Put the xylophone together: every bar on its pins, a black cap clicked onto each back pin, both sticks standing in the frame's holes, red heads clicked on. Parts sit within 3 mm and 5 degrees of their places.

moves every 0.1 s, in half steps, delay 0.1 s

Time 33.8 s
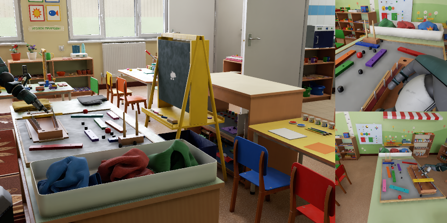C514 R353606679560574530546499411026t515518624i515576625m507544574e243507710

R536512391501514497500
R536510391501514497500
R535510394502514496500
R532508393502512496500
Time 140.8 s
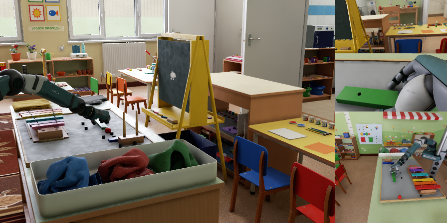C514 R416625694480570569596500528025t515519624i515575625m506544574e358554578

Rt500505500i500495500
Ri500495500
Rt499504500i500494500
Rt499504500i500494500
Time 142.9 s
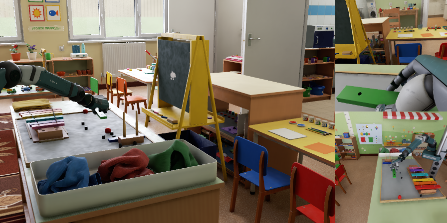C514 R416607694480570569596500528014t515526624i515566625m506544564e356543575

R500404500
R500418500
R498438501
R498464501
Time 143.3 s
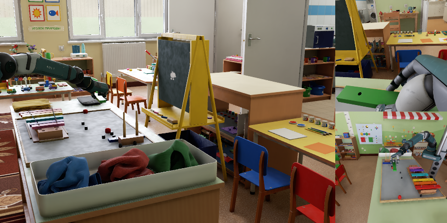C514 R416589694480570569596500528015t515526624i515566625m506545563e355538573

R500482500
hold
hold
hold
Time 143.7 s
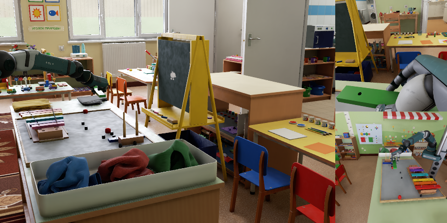C514 R416585694480570569596500528015t515526624i515566625m506545563e355537572

B500500498
B500500491
B500500479
B500500467
R503498498 B500500456
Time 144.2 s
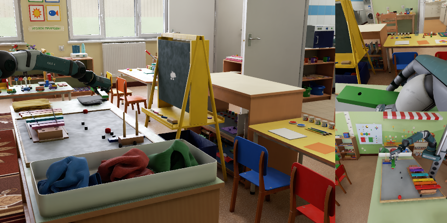C514 R425586688484570570597500523015t515526624i515566625m506545563e358537570

B500500446
R501500497 B500500437
R501500497 B500500430
B500500424
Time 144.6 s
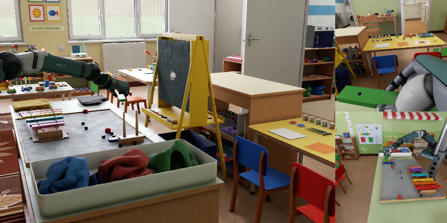C514 R453586665496570572600500506015t515526624i515566625m506545563e367537559

B500500420
R501500497 B500500417
B500500415
B500500415
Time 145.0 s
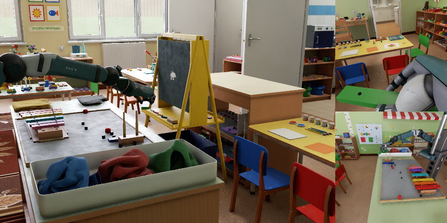C514 R485586625513570571598500482015t515526624i515566625m506545563e376537543

B500500417
B500500421
R500498500 B500500427
B500500433
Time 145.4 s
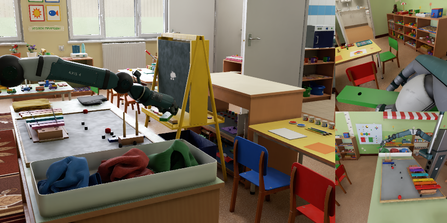C514 R506586582528570566592500461015t515526624i515566625m506545563e381537526

B500500441
R498500501 B500500450
B500500460
R498498501 B500500471
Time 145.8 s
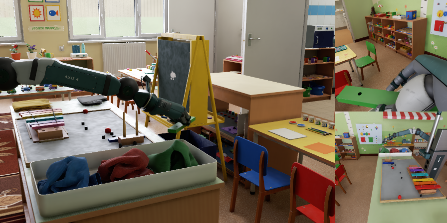C514 R514586551538570561585500448015t515526624i515566625m506545563e383537514

R500498500 B500500483
R499498503
R499500503
hold
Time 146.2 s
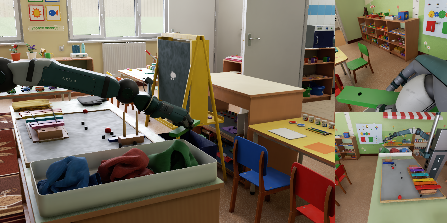C514 R515585545539570560584500445015t515526624i515566625m506545563e383537512

hold
hold
B499500500
B495500500
B491500500
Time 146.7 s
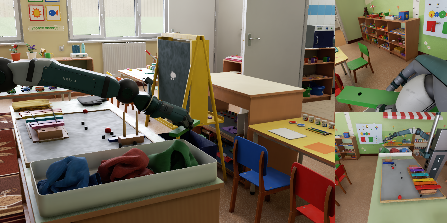C514 R515586545539570560584500445015t515526624i515566625m506545563e382537512

B486500500
B481500500
B476500499
B472500499
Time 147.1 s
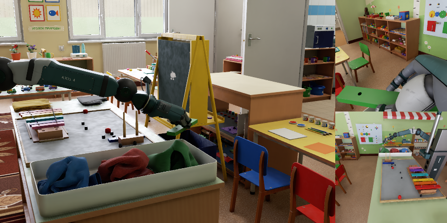C514 R512586551539570560584500445015t515526624i515566625m506545563e379537519

B468500500
B464500500
B460500500
B456500500
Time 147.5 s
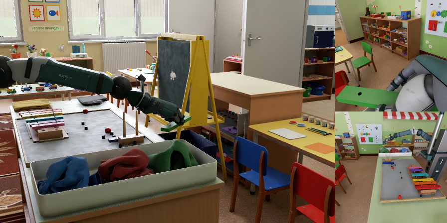C514 R506586563539570560584500445015t515526624i515566625m506545563e373537531

B452500500
B448500500
B445500499
Rt500510498 B441500499
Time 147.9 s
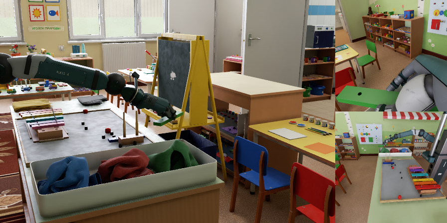C514 R500588579538570560584502445015t515526624i515566625m506545563e363535550

Rt500511498i502490498 B438500500
Rt500509498i502492498 B435500500
B433500500
Ri501491498 B431500500
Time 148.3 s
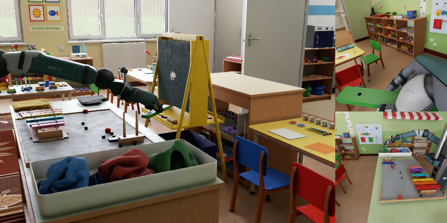C514 R487586602539570560584501445015t515526624i516566625m506545563e352536574

B429500500
B426500499
R496502516 B423500498
B422500499
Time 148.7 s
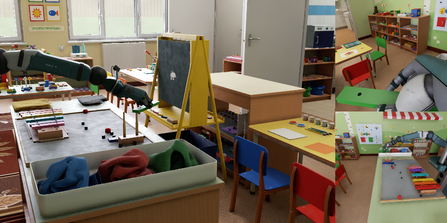C514 R474586628539569560584501445015t515526624i515566626m506545563e339536601

B422500500
B421500500
B420500501
B419500500
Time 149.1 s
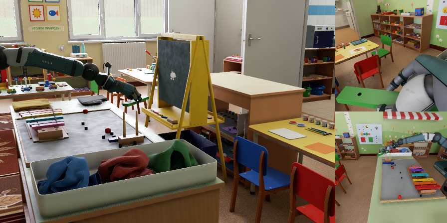C514 R461586658539570560584500445015t515526624i515566626m506545563e325535629

B418500500
B419500502
B420500501
B421500499
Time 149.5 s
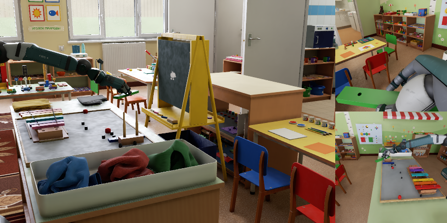C514 R446586692540570559583500444015t515526624i515566626m506545563e310533659

B421500499
B422500499
B424500498
B426500498
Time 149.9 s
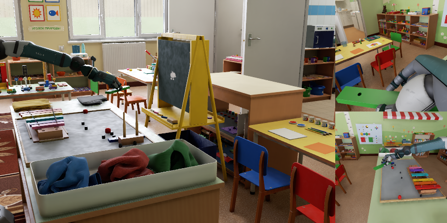C514 R432585721540570559583500444015t515526624i515566626m506545563e296533688

B427500499
Rt502510498 B429500500
B431500499
Rt502509498 B433500500
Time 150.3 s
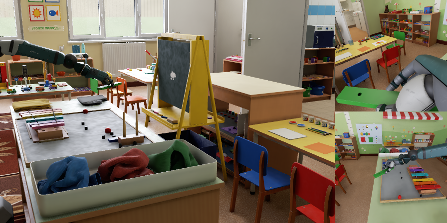C514 R418584744540569560583500445014t515526624i515566626m506545563e284535714

Rt501509498 B437500500
Rt500509498 B441500499
B444500498
B447500498
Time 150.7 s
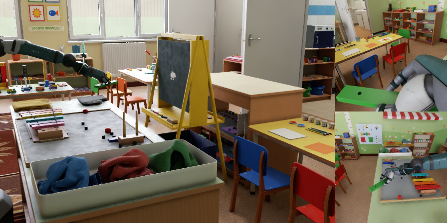C514 R410586766539570560583501445014t516526624i515567626m506545563e272533736

B449500501
B453500501
B458500501
B462500500
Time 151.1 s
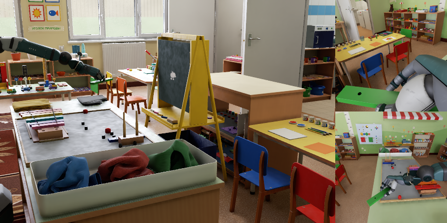C514 R401585784540570560583500445014t516526624i515567626m506545563e263532754

B467500501
B471500500
B476500500
B479500500
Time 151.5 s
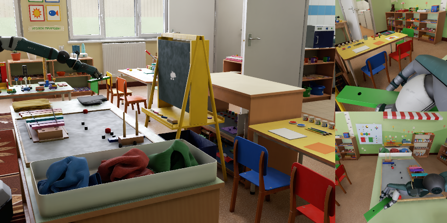C514 R395585796540570560583500445014t516526624i515567626m506545563e258531765

B484500500
B488500500
B494500500
hold
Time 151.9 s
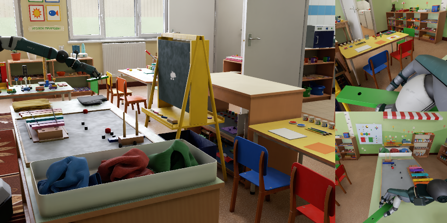C514 R392585801540570560583500445014t516526624i515567626m506545563e256532770

hold
R477506476500504500500
R464510447500508500500
R455510420500512500500
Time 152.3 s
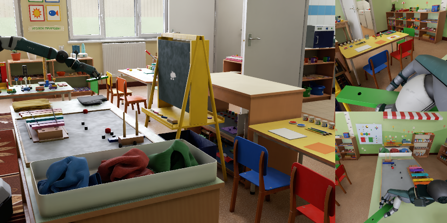C514 R391586798540570559582501443014t516526624i515567626m506545563e253527767

R455514411500514500500
R453516404499514498500t501510498i501490498
R454516402497514499500t501512497i502488497
R454514402498514501500t500510498i501490498
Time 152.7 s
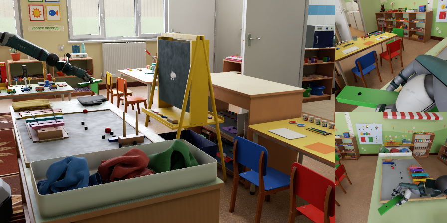C514 R382589778547569555577500436014t516526624i515567626m506545563e247519760

R454516402498516501500t501512497i502488497
R454514402500516500500t501514497i502486496
R455514399500516500500t501512497i502488496
R455516399500516500500t501514497i502486496
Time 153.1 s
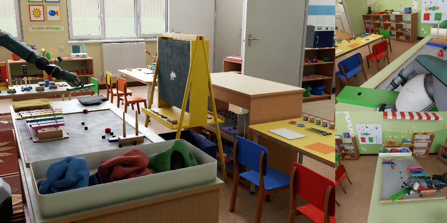C514 R374592758552569550569500428014t516526624i515566626m506545563e242514754

R454516397500516500500t501509498i501492498
R454514397500516500500t501510498i501491498
R455514395498516501500
R455516395498518501500
